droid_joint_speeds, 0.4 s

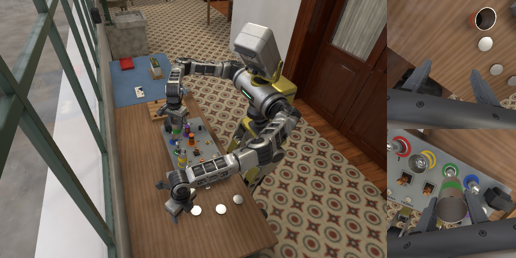R joints 100 19 -86 84 -81 98 29, 468 -50 252, -1 0 -100, 59 -80 0, 45. L joints 104 33 -121 42 -65 84 -59, 592 363 193, 0 0 -100, -90 -44 0, 68. Torso joints 437. Base. Camera 697 768 1020, -27 -68 -69, -92 38 -2

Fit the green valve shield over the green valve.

[-0.07, -0.04, -0.04, -0.04, -0.06, -0.07, -0.01, 0.68, 0.00, 0.00, 0.00, 0.00, 0.00, 0.00, 0.00, 0.38, 0.000, 0.000, 0.000, 0.000]
